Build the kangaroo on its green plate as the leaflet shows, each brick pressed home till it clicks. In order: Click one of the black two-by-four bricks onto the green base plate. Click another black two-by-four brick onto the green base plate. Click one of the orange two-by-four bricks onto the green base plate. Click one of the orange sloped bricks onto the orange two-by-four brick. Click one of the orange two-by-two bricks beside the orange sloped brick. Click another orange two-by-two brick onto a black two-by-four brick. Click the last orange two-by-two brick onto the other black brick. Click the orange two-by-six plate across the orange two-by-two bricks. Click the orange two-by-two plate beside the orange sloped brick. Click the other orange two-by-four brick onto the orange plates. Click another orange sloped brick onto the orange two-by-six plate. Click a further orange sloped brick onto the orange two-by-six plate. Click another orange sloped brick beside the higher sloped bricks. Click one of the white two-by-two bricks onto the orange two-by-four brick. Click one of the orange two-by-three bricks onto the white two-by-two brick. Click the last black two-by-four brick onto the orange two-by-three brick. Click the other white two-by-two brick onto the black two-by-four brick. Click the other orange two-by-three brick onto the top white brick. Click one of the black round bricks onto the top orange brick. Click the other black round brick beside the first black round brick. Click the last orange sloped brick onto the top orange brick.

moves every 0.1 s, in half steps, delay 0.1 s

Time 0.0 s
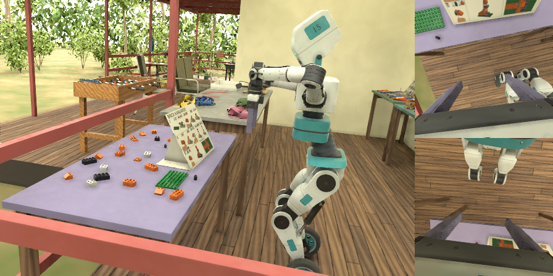C515 R577599757500600500472500404128e600555825 L561602668500600500529500596128e610528611

hold
R500496500 L500496500
R500484500e500484500 L500484500e500484500
R500466500e500466500 L500466500e500466500
R500454500e500456500 L500454500e500456500
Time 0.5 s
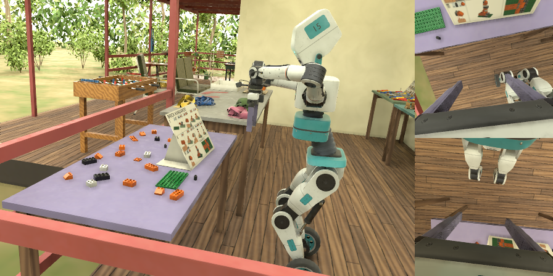C515 R577596757500600500472500404128e600554825 L561599668500600500529500596128e610527611

R500446500e500452498 L500448500e502454500
R500452500e500454500 L500452500e502456500
R500458500e500458500 L500458500e500458500
R500462500e500460500 L500460500e500458500
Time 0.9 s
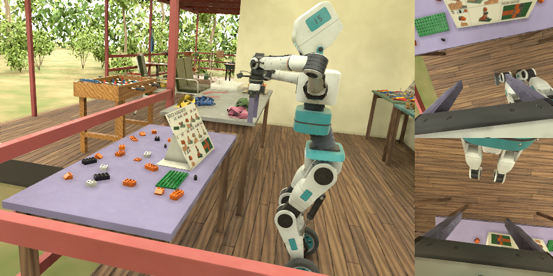C515 R577586757500600500472500404128e600544824 L561588668500600500529500596128e610517611

R500460500e500460500 L500460500e500458500
R500460500e500458500 L500460500e500458500
R500464500e500462500 L500466500e498462500
R500478500e500472502 L500478500e496470499
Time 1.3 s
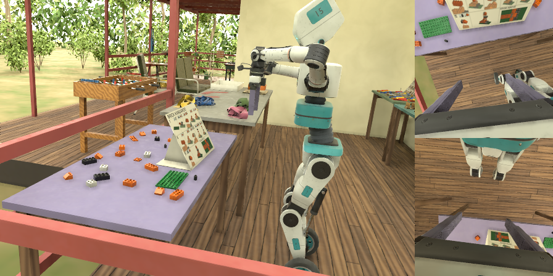C515 R577576757500600500472500404128e600533824 L561579668500600500529500596128e610506611

hold
L500500500
hold
hold
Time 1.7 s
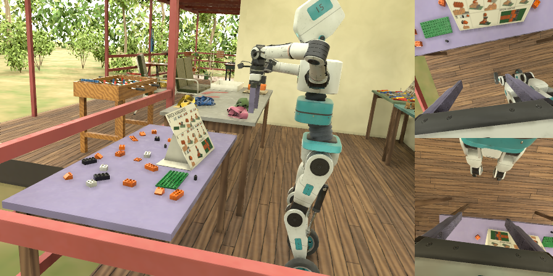C515 R577575757500600500472500404128e600531825 L561578668500600500529500596128e610504611

hold
R495508521502510507500e511488521
R486520546506522516500e524474543
R480530571512536526500e535462556
R478534587518550533500e536462552
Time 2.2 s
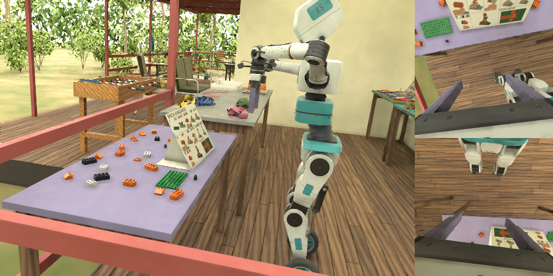C515 R575577762495600502464500407128e603529829 L561578668500600500529500596128e610504611

R479536594524558537500e529456532
R479534594528560536500e515460508
R481532594535562533500e499450479
R485530595538562528500e488446458
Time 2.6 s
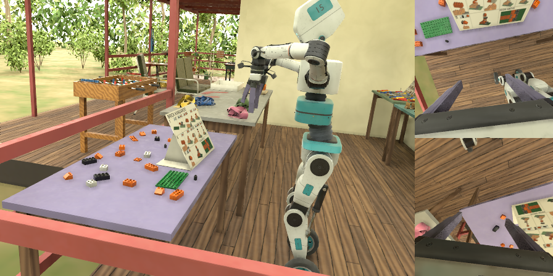C515 R571585782474593526429500429128e609520836 L561578668500600500529500596128e610504611

R488528598539560524500e482456446
R490530597539554518500e479474445
R493524579530540512500e482486456
R497516555519526507500e488498474
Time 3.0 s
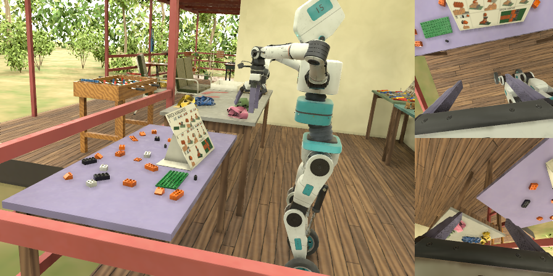C515 R568592803479575562406500467128e605511826 L561578668500600500529500596128e610504611

R499510529510512502500
R500504508
R500500500500500500500
hold
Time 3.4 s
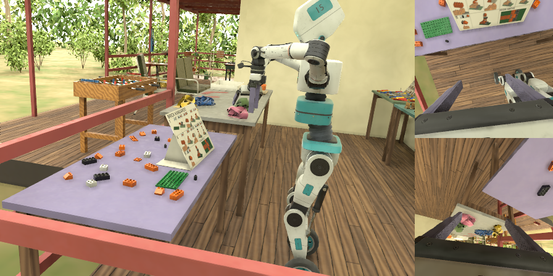C515 R567595811485569571402500479128e604511823 L561578668500600500529500596128e610504611

hold
B500500505
B500500513
B500500523
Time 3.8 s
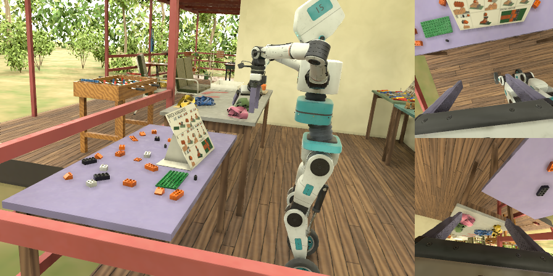C515 R566595809483569571403500477128e602511822 L562578666500600500527500596128e612504610

L500500498 B500500532
R499500498 B500500540
B500500548
L500500498 B500500556
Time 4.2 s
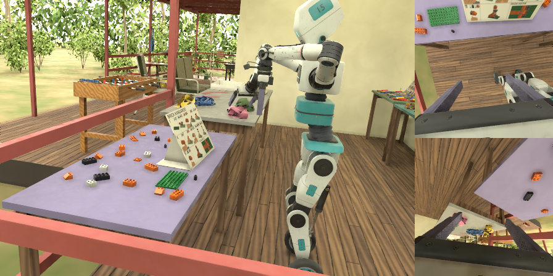C515 R557595797475569568406500466128e592511813 L571578654500600500516500599128e627504604

B500500563
B500500568
B500500572
L502500500 B500500576
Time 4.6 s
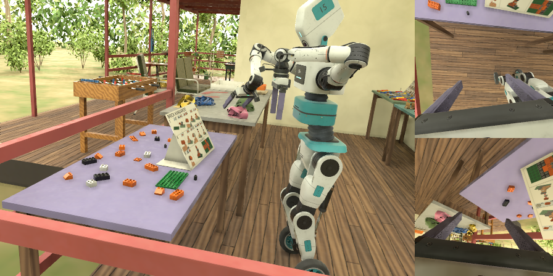C515 R546595773462569562415500448128e577511797 L588578636500600500495500600128e653505599

R500500498 B500500579
B500500581
B500500581
B500500580
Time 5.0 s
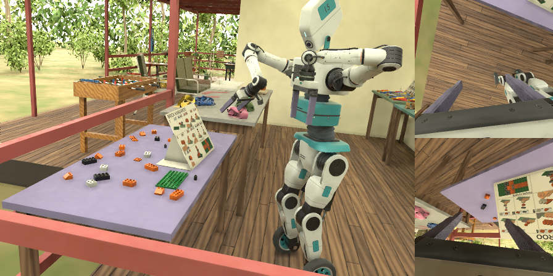C515 R540595746450569552428500431128e566511779 L610578622500600500474500597128e678505599

B500500578
B500500575
B500500571
B500500566
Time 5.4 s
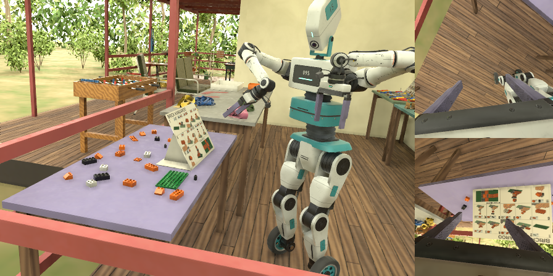C515 R540595713438569538448500414128e557511748 L640578611500600500450500587128e716505608

B500500560
R500500502 B500500554
B500500546
L498500500 B500500538
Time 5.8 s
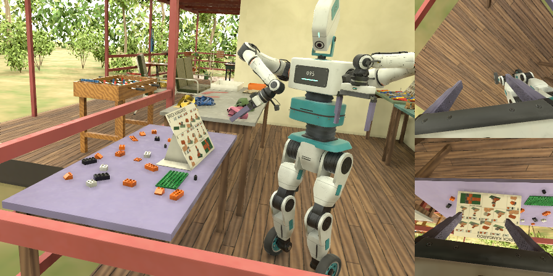C515 R544595695433569528462500408128e555511734 L659578609500600500437500578128e732505616

B500500529
R498500501 B500500520
B500500510
R500500502 L498500500
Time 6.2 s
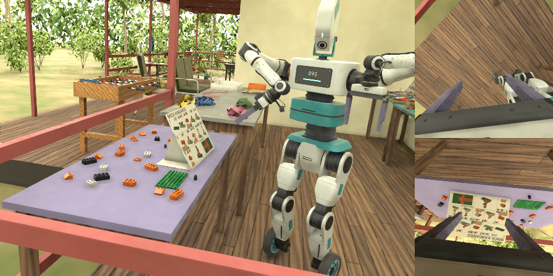C515 R547595685431569522469500405128e555511723 L668578609500600500431500573128e742505622

hold
hold
hold
hold
R477502509
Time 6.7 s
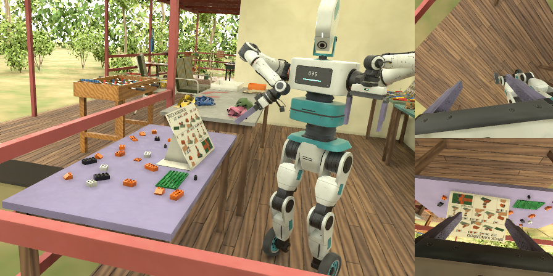C515 R547595685431569522469500405128e555511723 L668578609500600500431500573128e742504623

R450504518
R421506528
R398510536
R385512541
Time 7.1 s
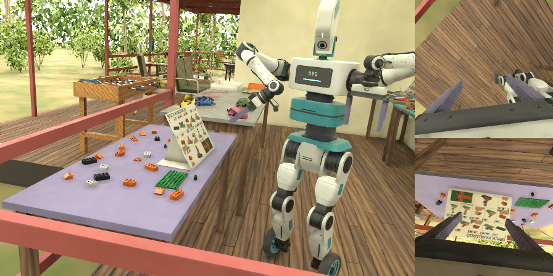C515 R537596689431569522469500405128e551511730 L668578609500600500431500573128e742504623

R383516541e462518577
R387524540e466532572
R398532538e469548568
R432538526e477552544
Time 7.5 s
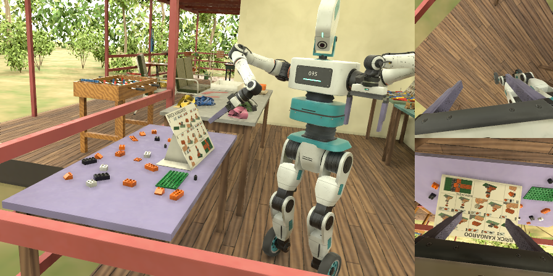C515 R509600699431569522469500405128e541518749 L668578609500600500431500573128e742505623

R466538512e487542519
R489524501e495524505
hold
R500500500
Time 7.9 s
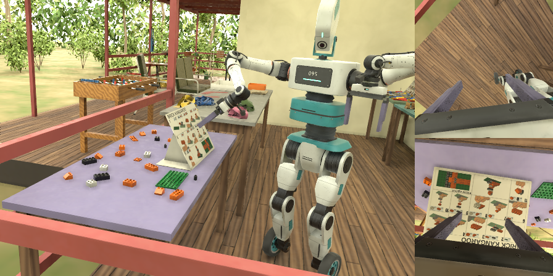C515 R502606702431569522469500405128e540524752 L668578609500600500431500573128e742504623

hold
R501500502500500500460
R511502521499502498460
R524504545498506493460
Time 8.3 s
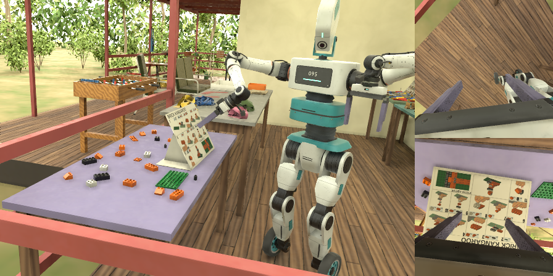C515 R503606702431569522469500405128e539524754 L668578609500600500431500573128e742504623

R537508575497510489500
R547512600495514486460
R550516615494518482470
R546516621493522480500e509524628
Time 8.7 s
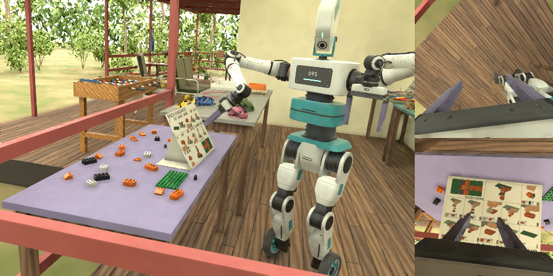C515 R510608717437574524463499407068e538523766 L668578609500600500431500573128e742504623

R539518625491524479500
R530522627489524479500
R517524624489524479500
R504524625487526478500
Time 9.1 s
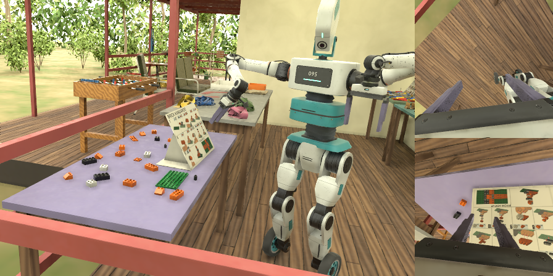C515 R518612744454585527449499414058e544529796 L668578609500600500431500573128e742505623

R490526623487526478500
R479530618484526480500
R464532613484526482500
R453532608484526482500
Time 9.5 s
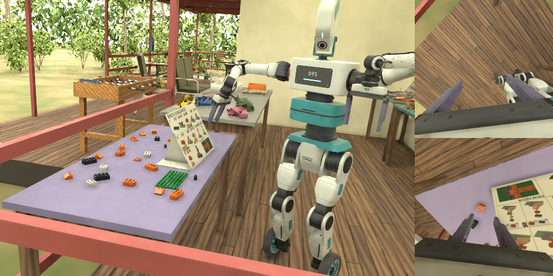C515 R516619773476594522431500427058e566541826 L668578609500600500431500573128e742505623

R440534600483524484500
R432538592481524485500
R427544585483522487500
R427550579484520490500
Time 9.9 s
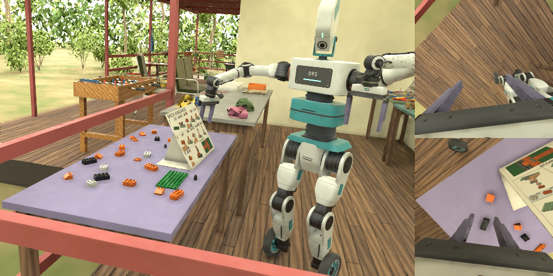C515 R504626792490599513420500440058e569541828 L668578609500600500431500573128e742505623

R432556566485516492500
R439560555489514493500
R454558536493510496500e442500436 Le500498500
R473552516496506499500e461516449
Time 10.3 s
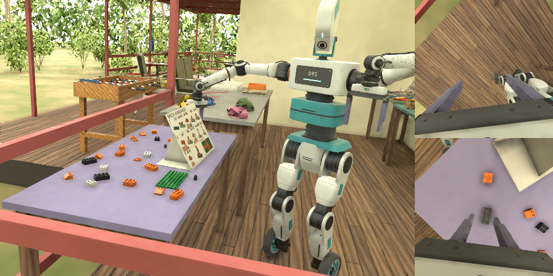C515 R489639809500600502412501452058e555538815 L668578609500600500431500573128e742504623

R492540506498504500500e482518473
R496516499
hold
hold
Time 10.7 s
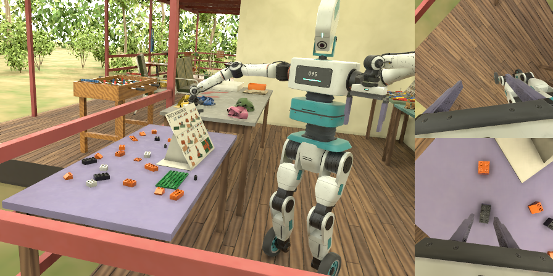C515 R487645810500600500411500454058e552541811 L668578609500600500431500573128e742504623

R503510497
R505524495
R505538497
R502544499
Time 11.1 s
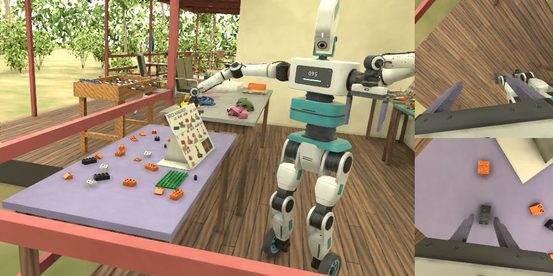C515 R487648809500600500411500454058e552541810 L668578609500600500431500573128e742504623

R500534500
R498520500
R498514500
R500512500
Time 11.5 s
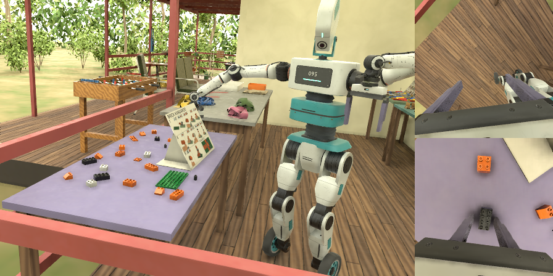C515 R487655809500600500411500454058e549545806 L668578609500600500431500573128e742504623

hold
R500502500
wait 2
R500506500
R500510500
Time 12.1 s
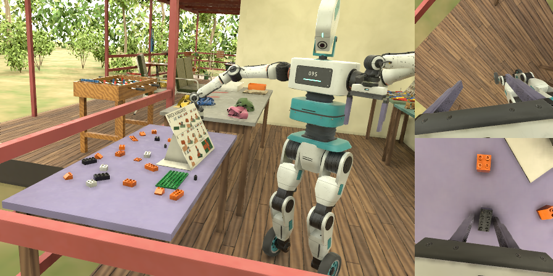C515 R487656809500600500411500454058e549546806 L668578609500600500431500573128e742504623

hold
hold
hold
R500498500
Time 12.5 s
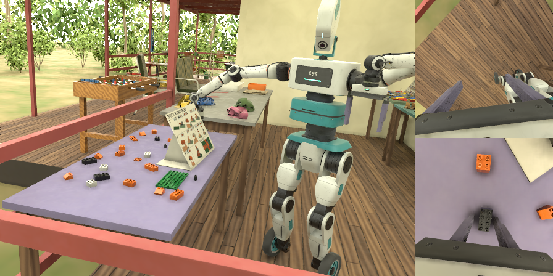C515 R487656809500600500411500454058e549546805 L668578608500600500431500573128e742504623

R500490500500500500460
R500488500500500500460
R502494500500500500460
R500498500500500500460
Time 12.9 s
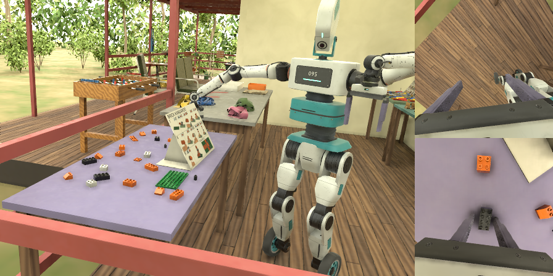C515 R487655809500600500411500454046e549545807 L668578609500600500431500573128e742504623

R500500500500500500465
hold
hold
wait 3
R500478500
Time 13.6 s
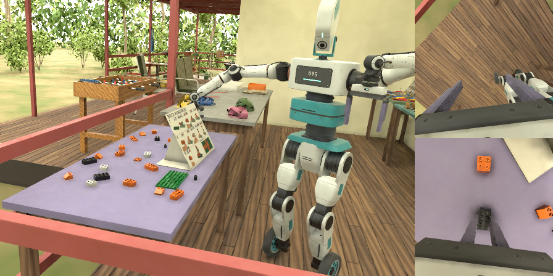C515 R487655809500600500411500454031e550545807 L668578609500600500431500573128e742504623

R500460500500508500500
R500462500500534500500
R500476500500560500500
R500484500500572500500
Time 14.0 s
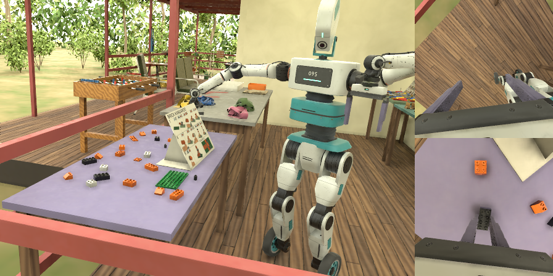C515 R487648809500600500407500464031e552542810 L668578609500600500431500573128e742504623

R500484500500576500500
R500484500500578500500
R500486500500578500500
R500486500500576500500
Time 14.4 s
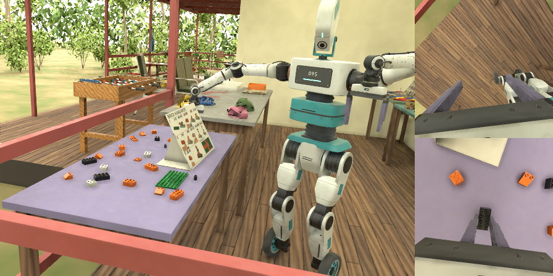C515 R487645809500600500402500520031e553540812 L668578609500600500431500573128e742504623

R500486500500572500500
R500488500500556500500
R500490500500536500500
R500494500500518500500
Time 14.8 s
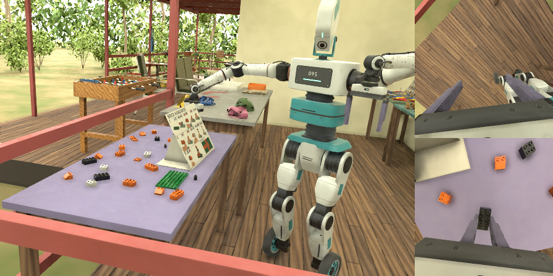C515 R487642809500600500426500568031e554540814 L668578609500600500431500573128e742504623

hold
R500502500500502500500
hold
hold
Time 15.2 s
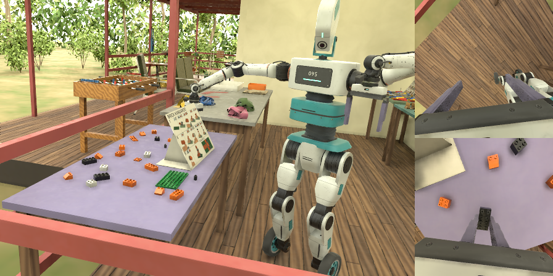C515 R487641809500600500430500572031e554540814 L668578609500600500431500573128e742504623

hold
B504500500
B512500500
B521500500
B529500500
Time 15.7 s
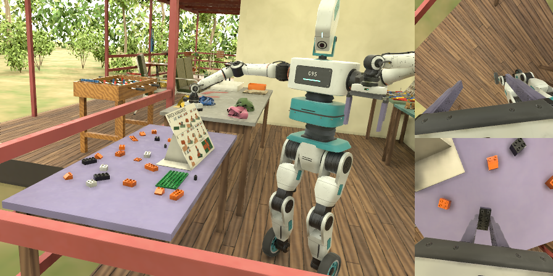C515 R485641807500600500430500572031e551540811 L666578607500600500431500573128e738504619

B536500500
B543500500
B549500500
B555500500
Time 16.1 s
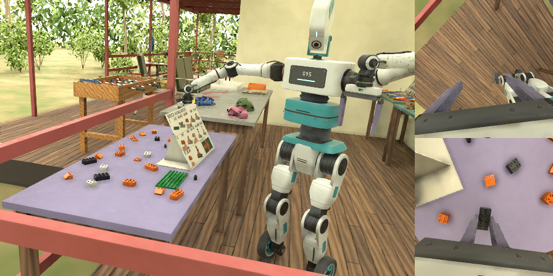C515 R473641796500600500430500572031e537540798 L654578595500600500431500573128e725504607

B560500501
B564500501
B567500500
B569500500
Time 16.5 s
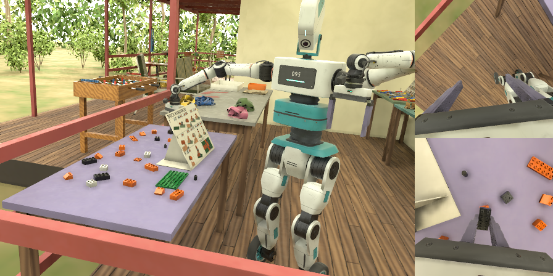C515 R456641779500600500430500572031e523540784 L637578579500600500431500573128e711504593

B570500500
B570500501
B569500501
B567500500
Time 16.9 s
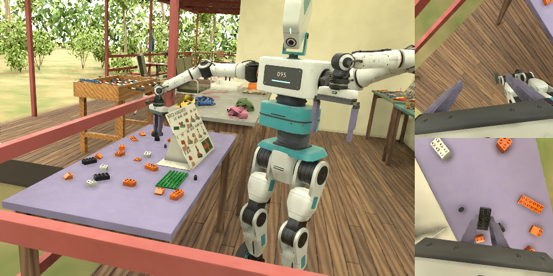C515 R433641758500600500430500572031e500540763 L615578558500600500431500573128e689504572

B564500500
B560500500
B555500500
B550500500
